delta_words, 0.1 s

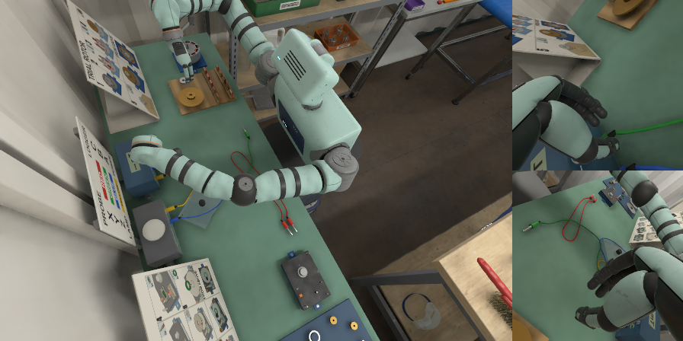R -174 656 679, 0 100 0, 43 0 -90, 23, tips 13 22 104, 18 57 105, 3 57 105. L -268 793 438, 0 100 -1, 41 0 -91, 25, tips 12 -20 104, 18 -58 105, 3 -58 105. Base. Camera 859, 9 90 43, 99 -10 0

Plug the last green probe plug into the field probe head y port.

R right 0 open 1t501500500i500500500m500500500 L right 36 up 18 away 16 cw 9 close 1t501499500i500501500m500501500
